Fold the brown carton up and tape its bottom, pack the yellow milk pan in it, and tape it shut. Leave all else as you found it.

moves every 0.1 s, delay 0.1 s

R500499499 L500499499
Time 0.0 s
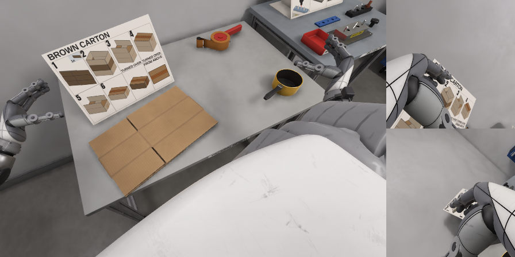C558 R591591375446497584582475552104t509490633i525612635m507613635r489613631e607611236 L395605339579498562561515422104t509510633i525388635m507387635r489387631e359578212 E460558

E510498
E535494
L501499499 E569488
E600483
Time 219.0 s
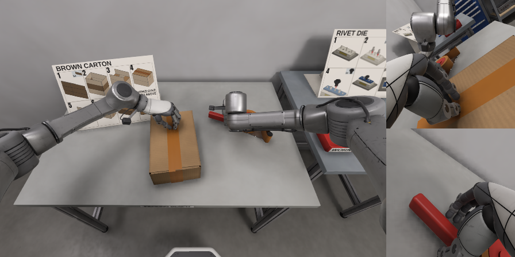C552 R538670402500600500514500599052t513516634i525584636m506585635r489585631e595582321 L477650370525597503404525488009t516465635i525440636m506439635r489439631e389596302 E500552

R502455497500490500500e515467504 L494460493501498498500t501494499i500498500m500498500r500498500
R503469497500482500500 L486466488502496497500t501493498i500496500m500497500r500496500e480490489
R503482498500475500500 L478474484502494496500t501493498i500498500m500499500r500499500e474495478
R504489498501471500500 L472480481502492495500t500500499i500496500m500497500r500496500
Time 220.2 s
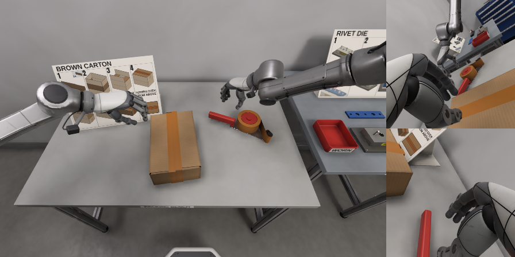C552 R540646400497600502428496569052t513516634i525584636m506585635r489585631e601542326 L452620353537591518415541466024t515470634i525429636m506429635r489429631e358582272 E500552

R506490502501489500500e463479510 L489493491501497498500t499506500m500493500
R504495497500489500500e486498504 L490493490501497498500i500496500
R504496497500486500500e496509503 L489491489501496498500t500501500i500500499m501500500r499500500
R503494497500479501500e501516501 L481487485502494497500t500503500i500497500m500498500r500497500
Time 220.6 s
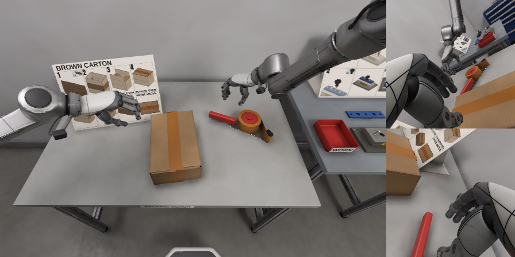C552 R542642402496600503417495555052t513516634i525584636m506585635r489585631e587530330 L447616350538590522418544462036t514475634i525424636m506423635r489423631e355580264 E500552

R504492497500473501500e499522503 L474484480502492496500t500502500i500498500m500499500r500498500
R505492497500471501500e495526504 L470483478502491495500t499505500i500495500m500495500r500495500
R505491497499470501500e492531504 L470483478503491495500t500502500i500499500m500498500r500499500
R505492498499471501500 L470483478503491495500t499504500i500496500m500496500r500496500
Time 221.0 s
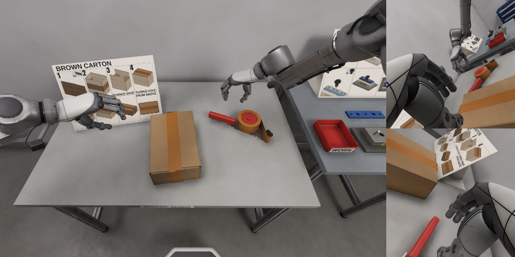C552 R543640401494600502403494523052t513516634i525584636m506585635r489585631e587536331 L437610343540587528425549455040t514477634i525421635m507421635r489420631e349576248 E500552

R505493499499473502500e488542504 L471483478502492495500t500501500i500499500m500499500r500499500
R504493499499476502500e487547501 L471483479502492495500t499505500i500495500m500496500r500495500
R505495498499480501500e484550501 L472483479502491495500t500502500i500499500m500499500r500499500
R506494499499484501500 L475484481502492495500t499504500i500496500m500496500r500496500
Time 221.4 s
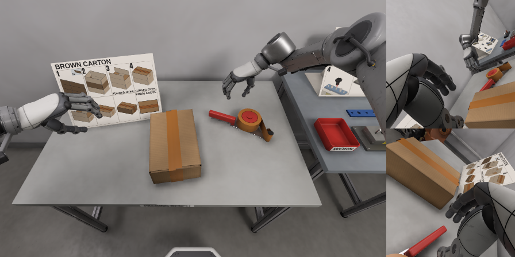C552 R544635401493600499401493488052t513516634i525584636m506585635r489585631e584548333 L426602336542583536434555449046t514480634i525418635m507418635r489417631e348573229 E500552

R504498496499487501500e470563495 L478488482502493496500t499506500i500494500m500493500r500494500
R499497496500492501500e476549493 L483490487502495497500t499509500i500490500m500490500r500490500
R496498495e488525496 L491494493
hold
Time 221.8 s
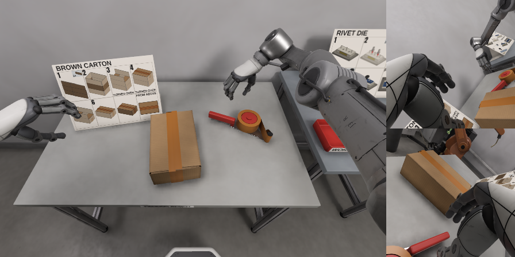C552 R546634401492600497407491465052t513516634i525584636m506585635r489585631e574571331 L415597328543579544444561444061t512487634i525411635m507410636r489410632e350575213 E500552

R501500496500500500500
hold
hold
hold
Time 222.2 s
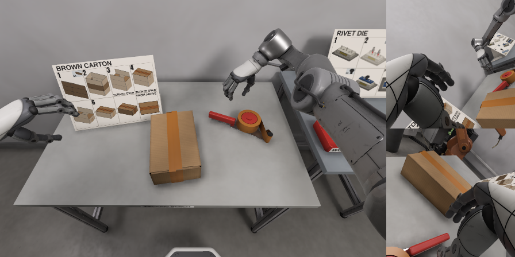C552 R545635401492600497407491465052t513516634i525584636m506585635r489585631e573572331 L414597328543579544445562444069t512491634i525406635m507406635r489406631e350576212 E500552

L502499498
hold
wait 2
B502500500
B508500500
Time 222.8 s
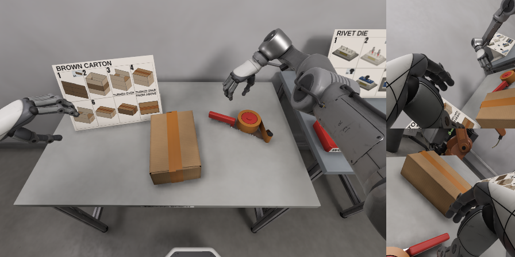C552 R545635401492600497407491465052t513516634i525584636m506585635r489585631e574572331 L414597328543579544445562444069t512491634i525406635m507406635r489406631e350576212 E500552

B520502499
B532503499
B541504499
B546504500
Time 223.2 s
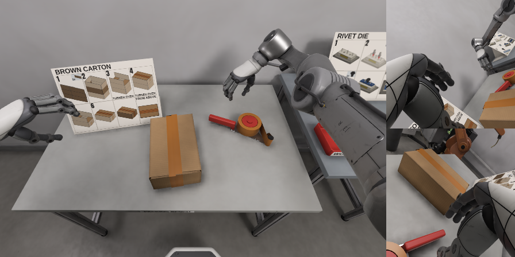C551 R545634402492600497407492465052t513516634i525584636m506585635r489585631e573572333 L414597329543579544445562444069t512491634i525406635m507406635r489406631e350576215 E500552

B548505500
B546504499
B540504499
B531503500
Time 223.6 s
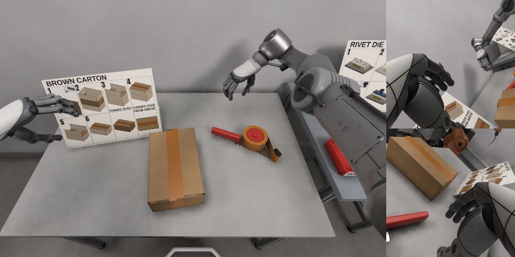C552 R545635401492600496407491465052t513516634i525584636m506585635r489585631e573572332 L414597328543579544445562444069t512491634i525406635m507406635r489406631e350576214 E500552

B520502500
hold
hold
hold
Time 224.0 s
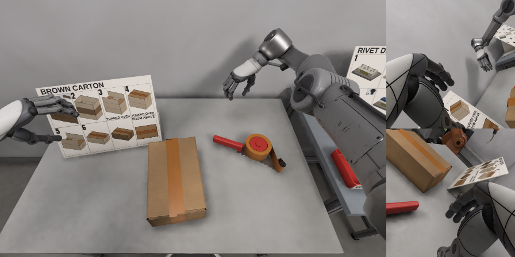C552 R546635400492600496407491465052t513516634i525584636m506585635r489585631e574573329 L415597327543579544445562444069t512491634i525406635m507406635r489406631e351575210 E500552

hold
hold
hold
hold
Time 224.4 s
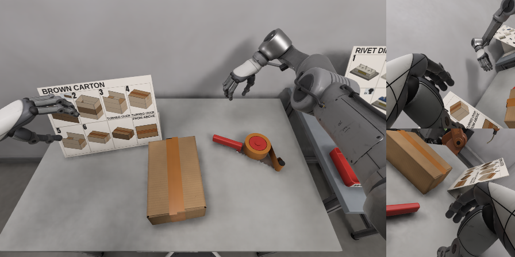C551 R545635401492600497407491465052t513516634i525584636m506585635r489585631e573572331 L414597328543579544445562444069t512491634i525406635m507406635r489406631e350576213 E500552

hold
hold
hold
hold
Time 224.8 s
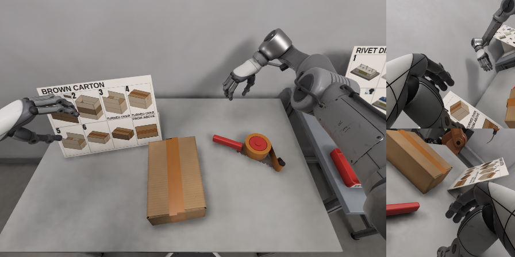C552 R545635401492600497407491465052t513516634i525584636m506585635r489585631e574572331 L414597328543579544445562444069t512491634i525406635m507406635r489406631e350576212 E500552

Rt499497501i500506500m500501500
Rt497482501i501523496m500514499r500507500
Rt495463495i500538490m500529495r500523497
Rt494453483i500543482m500544485r500542488
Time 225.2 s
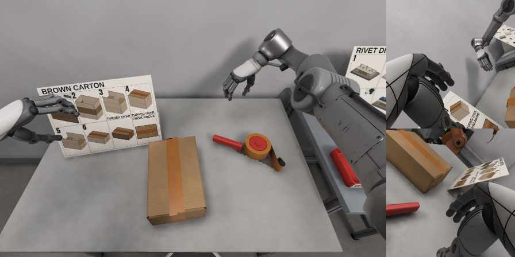C552 R545635401492600497407491465063t512511635i525592635m506588635r489587631e574572331 L414597328543579544445562444069t512491634i525406635m507406635r489406631e350576212 E500552

Rt496463481i499535481m500539482r500547480
Rt498480485i500521485m500529482r500531483
hold
Rr500507494
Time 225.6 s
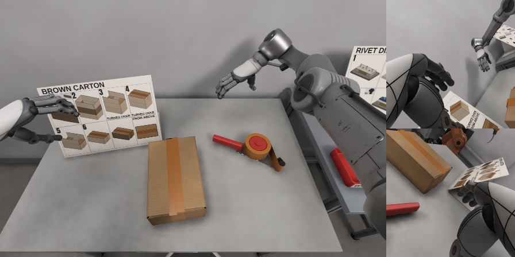C552 R545635401492600497407491465104t506464618i525640614m506637617r488637614e574572331 L414597328543579544445562444069t512491634i525406635m507406635r489406631e350576212 E500552

Rt500499499
R506501491500497500500e511476504
R510503483500492499500e520462504
R512501477501488499500e522468502
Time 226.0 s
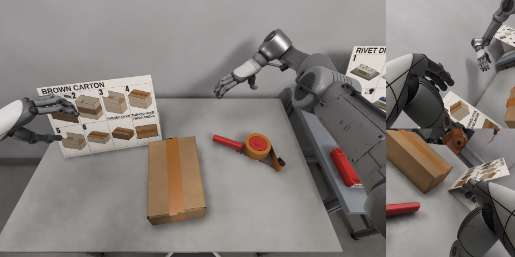C552 R546635401492600497407491465104t506461615i525643611m506643612r488643608e575569332 L414597328543579544445562444069t512491634i525406635m507406635r489406631e350576212 E500552

R513503475501487499500e519484498
R517506471501484499500e520491496
R522509464501480499500e525494494
R525510461501478499500e526493492
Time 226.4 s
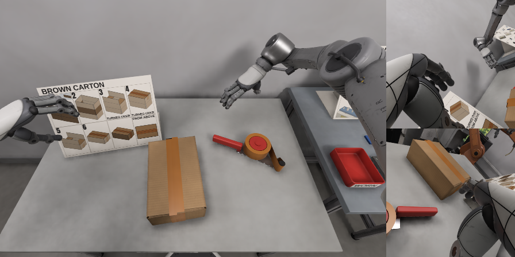C552 R551637393495600497414494449104t506461615i525643611m506643612r488644608e585557332 L414597328543579544445562444069t512491634i525406635m507406635r489406631e350576212 E500552

R526511460500478498500e522492492
R526511460500478498500e518488493
R526511460500477498500e516489494
R526511460500477498500e519493490
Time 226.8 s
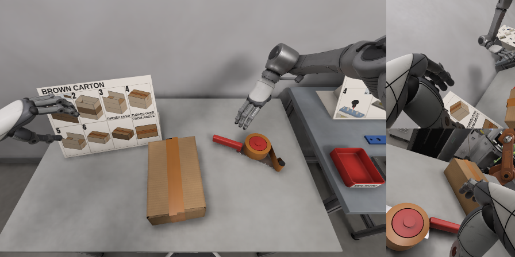C552 R561642375498600499437498422104t506461615i525643611m506643612r488644608e597551328 L414597328543579544445562444069t512491634i525406635m507406635r489406631e350576212 E500552

R524511462501479499500e520497491
R517508474500486499500
hold
hold
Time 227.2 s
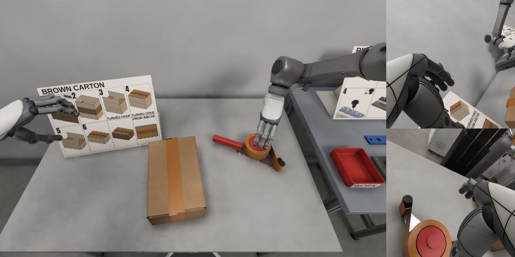C552 R570646362499600501461501408104t506461615i525643611m506643612r488644608e605547324 L414597328543579544445562444069t512491634i525406635m507406635r489406631e350576212 E500552

R501500499499500500500
hold
hold
hold
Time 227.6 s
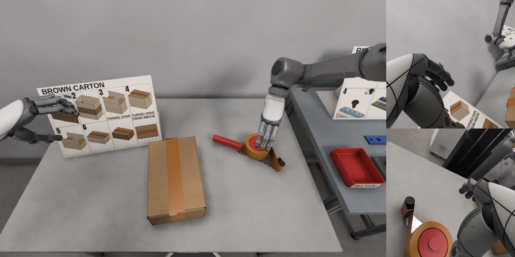C552 R571647361500600500463500407104t506461615i525643611m506643612r488644608e605547324 L414597328543579544445562444069t512491634i525406635m507406635r489406631e350576212 E500552

hold
R501500498 L500499498
hold
hold
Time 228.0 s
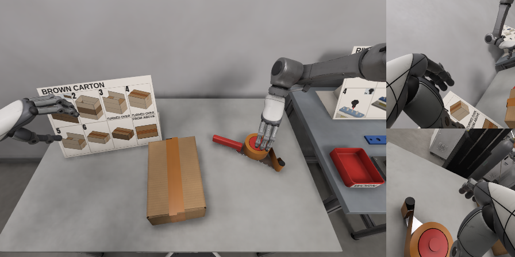C552 R571647361500600500463500407104t506461615i525643611m506643612r488644608e605547324 L414597327543579544445562444069t512491634i525406635m507406635r489406631e350576212 E500552

hold
R501522499t500502501i500497503m500497503r500496503
R501543499t501506504i500493507m500493507r500493507
R501546498t501508507i500490509m500490509r500490509
R500535499t501510509i500489510m500489510r500489510
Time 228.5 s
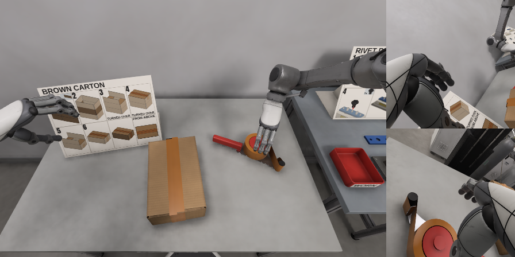C551 R571655361500600500463500407104t506463616i525640614m506640615r489640611e603554325 L414597328543579544445562444069t512491634i525406635m507406635r489406631e350576212 E500552

R500527498t501509507i500494505m500495504r500494505
R501523498t499508505i500496502m500498501r500495504
R501521498t500497499i500499501m500499501r500499501
R501520499t500499500i500497503m500496504r500496503
